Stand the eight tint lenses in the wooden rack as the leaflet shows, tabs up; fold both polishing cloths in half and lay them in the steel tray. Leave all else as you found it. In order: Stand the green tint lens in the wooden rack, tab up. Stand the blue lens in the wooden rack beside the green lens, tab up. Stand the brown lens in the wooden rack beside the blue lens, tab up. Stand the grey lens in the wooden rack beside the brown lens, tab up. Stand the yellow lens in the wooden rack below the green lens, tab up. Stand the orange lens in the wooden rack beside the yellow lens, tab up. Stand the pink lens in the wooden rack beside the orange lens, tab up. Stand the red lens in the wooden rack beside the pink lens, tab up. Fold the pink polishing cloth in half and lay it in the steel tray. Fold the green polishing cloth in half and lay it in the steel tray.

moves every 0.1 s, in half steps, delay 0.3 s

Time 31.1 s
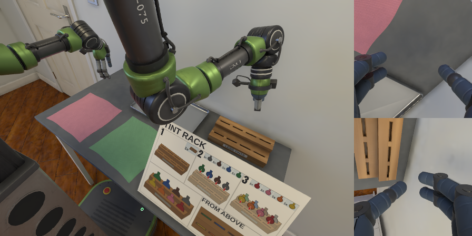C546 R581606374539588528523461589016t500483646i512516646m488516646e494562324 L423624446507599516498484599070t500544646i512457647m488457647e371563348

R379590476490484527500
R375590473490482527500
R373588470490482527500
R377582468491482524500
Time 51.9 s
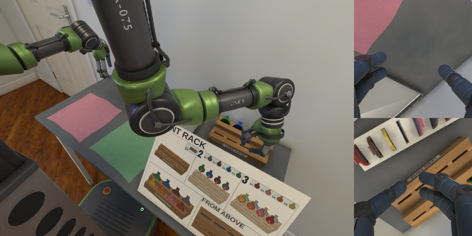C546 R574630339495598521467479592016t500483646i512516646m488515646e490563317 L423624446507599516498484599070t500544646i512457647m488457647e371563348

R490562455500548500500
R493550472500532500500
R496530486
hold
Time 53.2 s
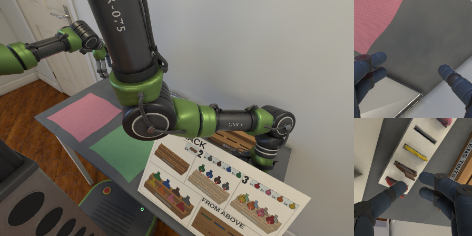C546 R572644326503598521509479597016t500483646i512516646m488515646e490563316 L423624446507599516498484599070t500544646i512457647m488457647e371563349

R499504498
Rt500505500i500497501m500497501
Rt500506500i500496501m500496501
hold
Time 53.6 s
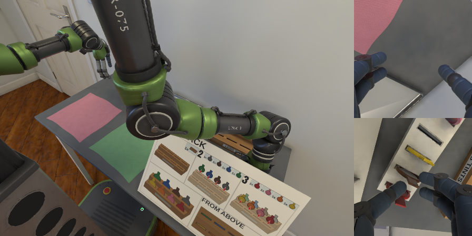C546 R572649326503598521509479597016t500483646i512516646m488515646e491563316 L423624446507599516498484599070t500544646i512457647m488457647e371563349

Rt500506500i500494500m500494500
Rt500506500i500494500m500494500
Rt500506500i500494500m500494500
Ri500494500m500495500
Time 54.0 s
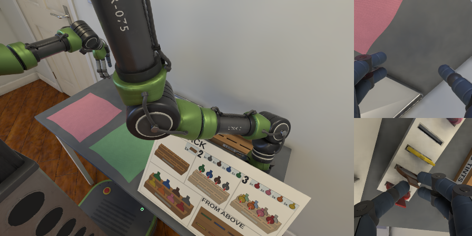C546 R572649326503598521509479597007t500488646i512513647m488512647e491563316 L423624446507599516498484599070t500544646i512457647m488457647e371563349

Rt500504499i500497499m500496499
Rt500507496i500494497m500495497
Rt500510495i500492496m500493496
Rt500510495i500492496
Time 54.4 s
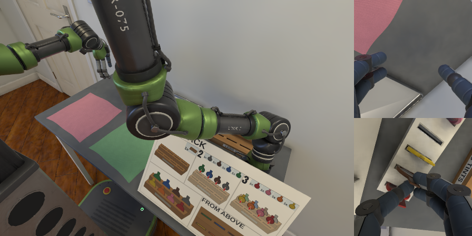C546 R572649326503598521509479597000t500493646i512508648m488506647e491563316 L423624446507599516498484599070t500544646i512457647m488457647e371563349

Ri500491496m500493497
hold
R497486499
R498466501
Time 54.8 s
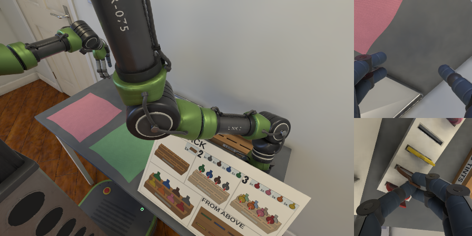C546 R572649326503598521509479597000t500496645i512507647m488503646e491563316 L423624446507599516498484599070t500544646i512457647m488457647e371563349

R503450510500488500500
R511444526500466500500
R518446543500446500500
R524450553500432500500
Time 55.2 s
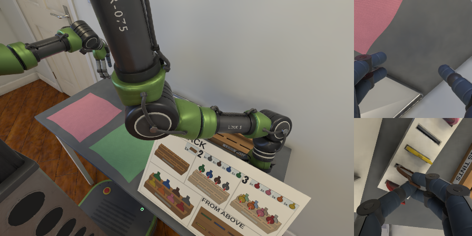C546 R572645326503598521508479597000t500496645i512507647m488503645e490563316 L423624446507599516498484599070t500544646i512457647m488457647e371563349

R528454560500428500500
R530460563500426500500
R532464567500426500500
R532472570500426500500
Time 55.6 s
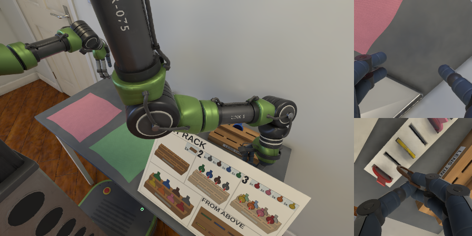C546 R575637334496598521476479595000t500496645i512507647m488503645e492562317 L423624446507599516498484599070t500544646i512457647m488457647e371563349

R531478572500426500500
R531484572502426499500
R529488569502426499500
R530492566502426499500
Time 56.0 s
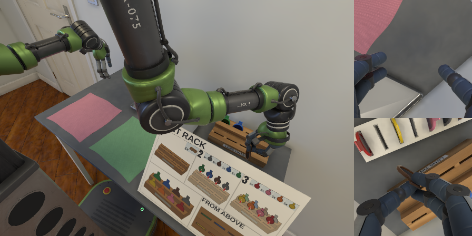C546 R581632347487598516436479574000t500496645i512507647m488503645e497561320 L423624446507599516498484599070t500544646i512457647m488457647e371563348

R530496566502426499500
R530500566500428500500
R530504571500428500500
R532508579502426499500
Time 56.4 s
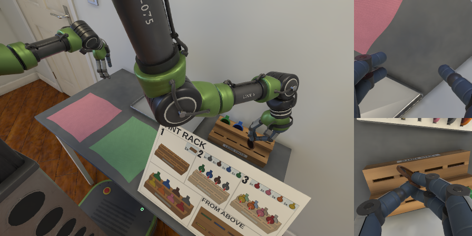C546 R585631356481598511414479546000t500496645i512507647m488503645e502560324 L423624446507599516498484599070t500544646i512457647m488457647e371563348

R533508576502432499500
R528508567502442499500
R520504546502460499500
R509502527
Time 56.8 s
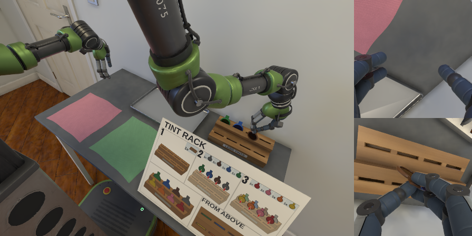C546 R591632368478598502403478509000t500496645i512507647m488503645e510556330 L423624446507599516498484599070t500544646i512457647m488457647e371563348

R503498510502490499500
hold
R497498499
hold
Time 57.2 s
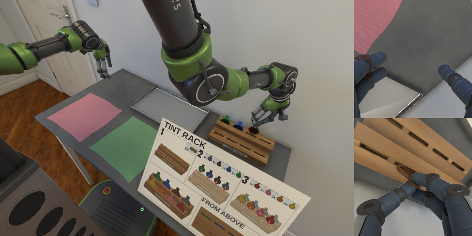C546 R594633374478598499403478491000t500496645i512507647m488503645e514554333 L423624446507599516498484599070t500544646i512457647m488457647e371563348

hold
hold
hold
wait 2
R496502498500498500500
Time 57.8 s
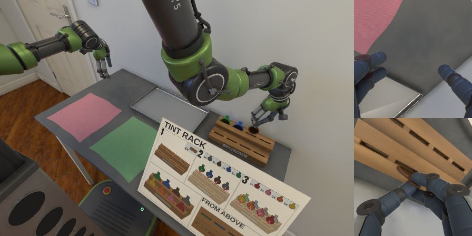C546 R594633374479598499403479491000t500496645i512507647m488503645e514554333 L423624446507599516498484599070t500544646i512457647m488457647e371563348

R495506496498496501500
R496512498
R496518498
R497522499
R497526499
R499520498t500507497i500490496
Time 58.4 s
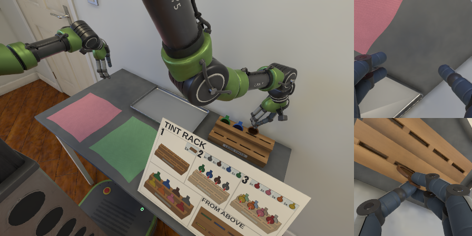C546 R593635374478598498403478490000t500496645i512507647m488503645e515554333 L423624446507599516498484599070t500544646i512457647m488457647e371563348

R499516498
hold
hold
hold
